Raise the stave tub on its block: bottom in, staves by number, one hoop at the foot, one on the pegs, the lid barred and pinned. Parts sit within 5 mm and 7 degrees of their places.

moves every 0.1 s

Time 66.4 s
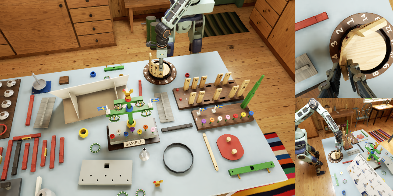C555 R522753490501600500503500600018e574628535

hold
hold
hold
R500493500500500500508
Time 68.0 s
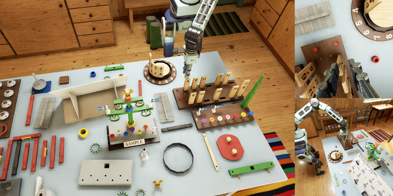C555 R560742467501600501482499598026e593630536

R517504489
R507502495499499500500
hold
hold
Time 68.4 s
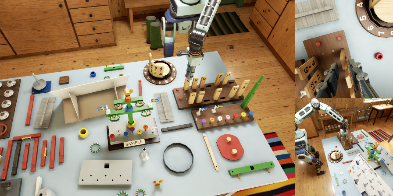C555 R563743465500600500481500598026e595631535

R500500500
R500501500
R500505500
R499510500
R499517499
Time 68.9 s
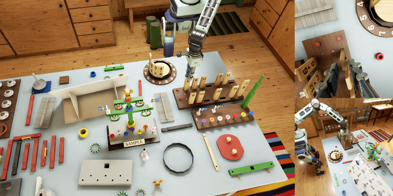C555 R563745465500600500481500598026e595633534

R499521499
R500518499
R500513500
R500506500
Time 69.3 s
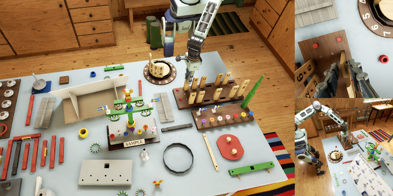C555 R563753464500600500481500598026e594637532

R500502500
hold
R500500500500500500474
hold
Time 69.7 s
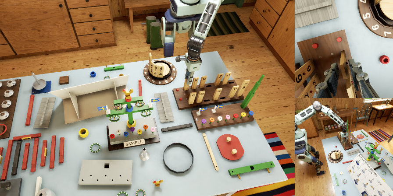C555 R563753464500600500481500598023e594637532

hold
hold
hold
hold
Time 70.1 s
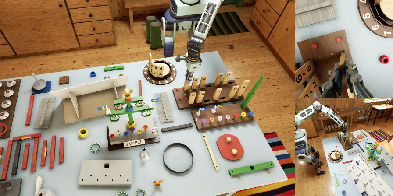C555 R563753464500600500481500598009e594637532

hold
hold
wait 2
R500493500
R500485501500499500500
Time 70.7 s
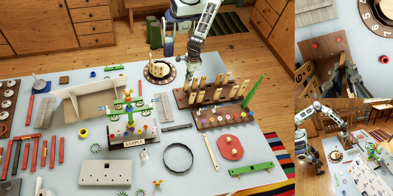C555 R563752464500600500481500598008e594636532

R499477503500494500500e504487507
R499474505500488500500e502483509
R499480509500479500500
R497490512500472500500
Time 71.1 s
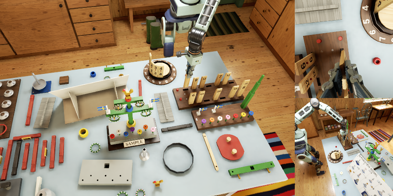C555 R563743467500600499463501593008e594629536

R497497513501469500500
R497499513501468501500
R497500512500468500500
R496500512500468500500
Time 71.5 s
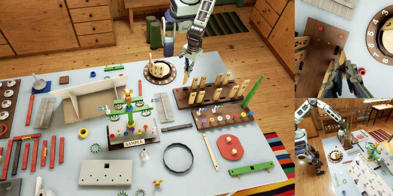C555 R561742472500600500424500565008e590623539

R495499511500468500500
R494499509500468500500
R492499507500468500500
R491499506501468500500
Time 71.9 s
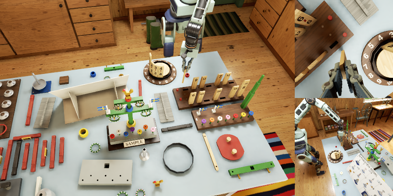C555 R558742477500600500402500522008e584618541

R490498504500468500500
R489498503500468500500
R488498502500468500500e487497502
R487498501500468500500
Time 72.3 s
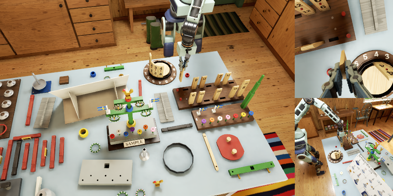C555 R554741478500600500404500473008e578616543

R486498500500468500500
R485497500500468500500
R486498500500468500500
R487498501500469500500
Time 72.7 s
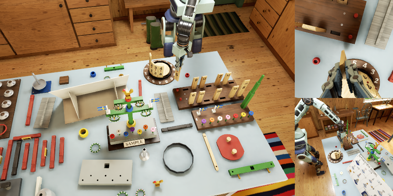C555 R548740478501600500428500431008e570616543

R486498501500468501500
R486498502500468501500
R486499504500468500500
R485499506500469500500
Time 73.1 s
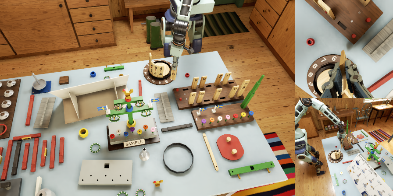C555 R542740479500600500468500405008e562615545

R485500508500468500500
R485501510500469500500
R484503514500469500500
R484504518500470499500
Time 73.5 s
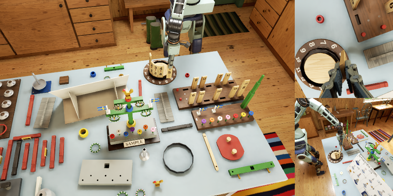C555 R535740484500600500516500401008e554613548

R487504518500477499500
R491504514500485500500
R497502508500492500500
hold
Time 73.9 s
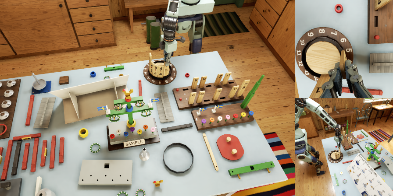C555 R531742490501600500540499408008e549612552

hold
hold
R499504502
R498507504501501501500
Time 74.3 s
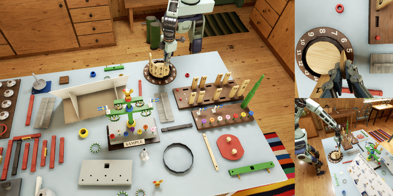C555 R531743490501600500540500408008e549612552

R497509505
R498509505e503502496
R499510503e503503496
R500510500e500505496
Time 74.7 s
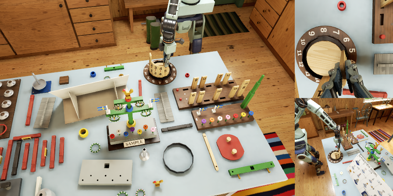C555 R530747492500600501540501408008e549613550

R500512500
R500513500
R500513500
R500510500
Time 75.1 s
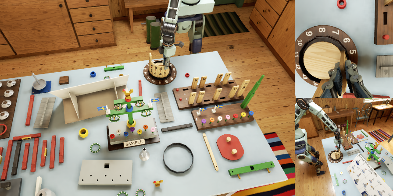C555 R530752492500600501540501408008e548617547

R500505500
R500503500500500500510
R500503500500500500509
hold
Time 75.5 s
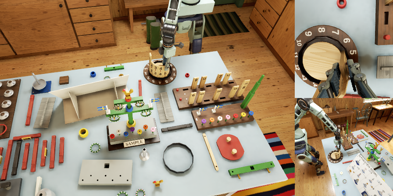C555 R530753492500600501540501408018e548617547

hold
hold
hold
R500494500500500500508
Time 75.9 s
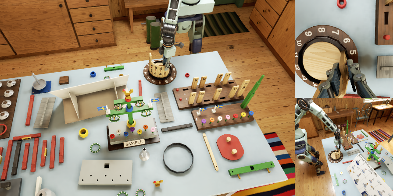C555 R530753492500600501540501408018e548617547

R500485500
R500473500
R501466499
R505469492
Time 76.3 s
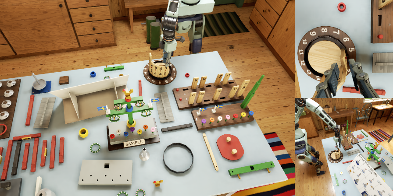C555 R531741491500600500540500408026e550612552

R512479483500502500500
R520492470500504500500
R527501461500505500500
R531506455500505500500
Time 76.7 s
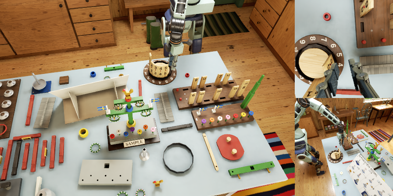C555 R540738478500600501534501406026e555614547

R532506454500505500500
R532506453500505500500
R532506453499506500500
R532507453499506500500
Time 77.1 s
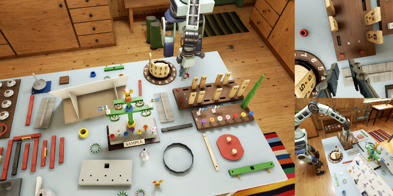C555 R554740457500600502526502404026e562628535

R531506454499505500500
R528505458499505500500
R524504463499504500500
R516503473498503500500
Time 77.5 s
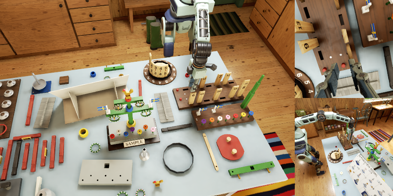C555 R566743440500600502520502402026e570652526

R509502484
R504500492498501499500
hold
hold
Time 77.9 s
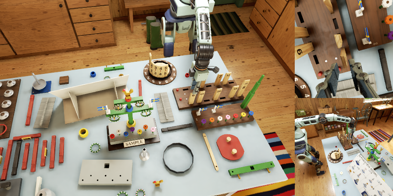C555 R568743438500600500519500402026e571659524

hold
R500504500
R501510500
R502517500500499501500
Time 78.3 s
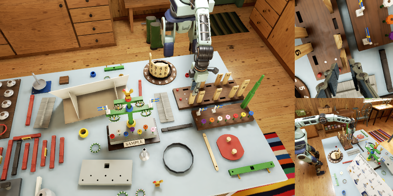C555 R568746438500600500519500402026e571660524

R502521499
R501519499
R500513499
R500506500
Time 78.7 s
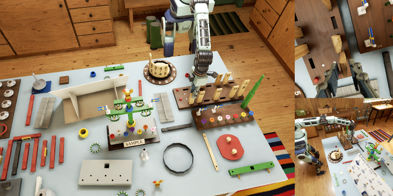C555 R569753437499600500520500402026e572665523

R500502500
hold
R500500500500500500474
hold
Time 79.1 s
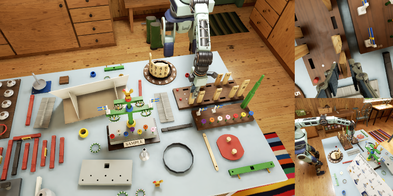C555 R569753437499600500520500402021e572665523

hold
hold
hold
hold
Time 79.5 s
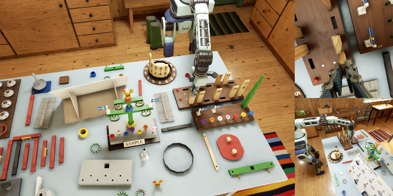C555 R569753437499600500520500402009e572665523

hold
hold
R500493500
R500483500
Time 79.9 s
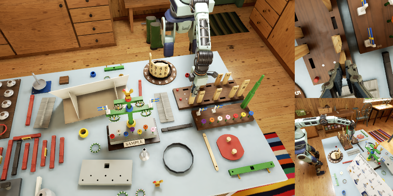C555 R569751437499600500520500402008e572665523

R500466501
R499453502500502500500
R497447508500510499500
R495450515500518499500
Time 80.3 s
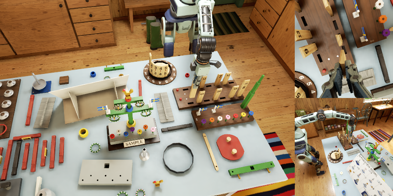C555 R568732439500600499509499400008e571650526

R493462520500525500500
R491477523501531500500
R490491525501533500500e505465516
R490497526500533500500
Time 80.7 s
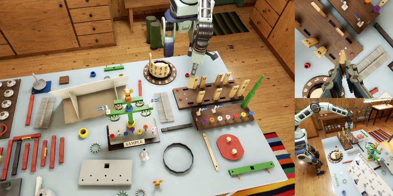C555 R564723450500600499464499407008e571630533

R491502525500533500500
R490506525501534499500
R490510524501533499500
R490511525500533500500
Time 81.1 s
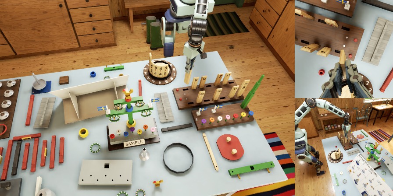C555 R559726461500600499423500436008e573621539

R491511525500534500500
R490511525500534500500
R490512525501533500500
R490512525501533500500
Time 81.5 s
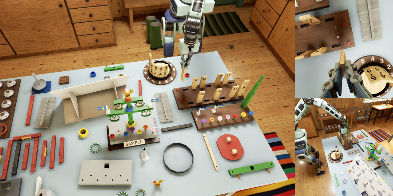C555 R555731472500600500401500483008e575615544

R490512525500533500500
R489512526500533500500
R487512527500533500500e507496504
R483513528500533500500
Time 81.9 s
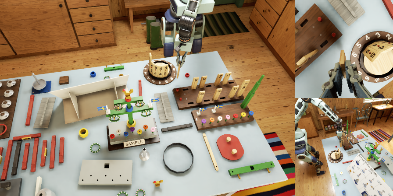C555 R549736483500600499406500533008e578612546

R478514531501531500500
R475513531501527500500
R479510524500518500500
R485506515500510500500
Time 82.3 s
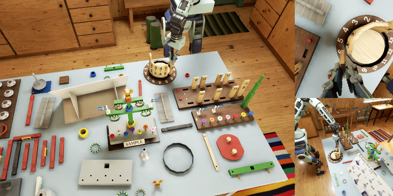C555 R540741495500600499423500563008e576610548

R492502507
R498501502501501500500
R500500500
hold
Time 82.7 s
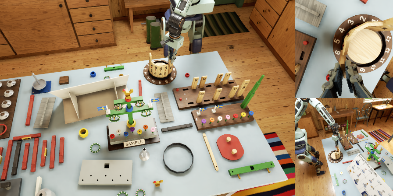C555 R538742496500600500424499565008e575611547

hold
R498503500
R496506501
R495508501
R496508501
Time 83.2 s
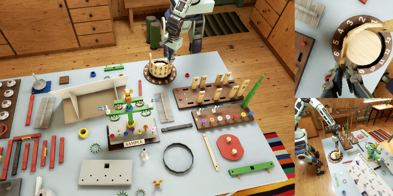C555 R537744496500600501424499565008e574612546

R498509500
R499509500
R499511500
R500513500
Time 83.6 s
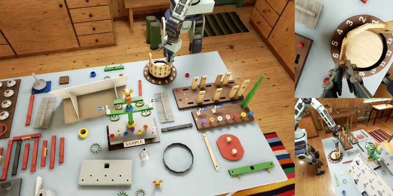C555 R536748496500600501424499565008e573614544

R500513500
R500509500
R500505500
R500503500500500500510
